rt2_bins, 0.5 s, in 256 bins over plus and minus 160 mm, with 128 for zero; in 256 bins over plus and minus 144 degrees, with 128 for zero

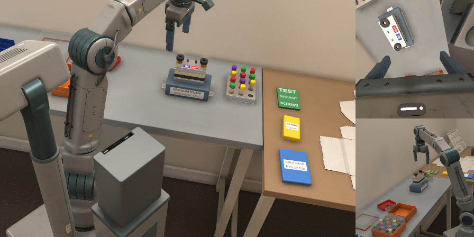R 124 -451 262, -1 0 -100, -30 95 0, 110. Base. Camera -530 353 931, 43 -56 -70, -73 -67 9

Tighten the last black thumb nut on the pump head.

0 111 163 109 128 128 159 0 128 128 128
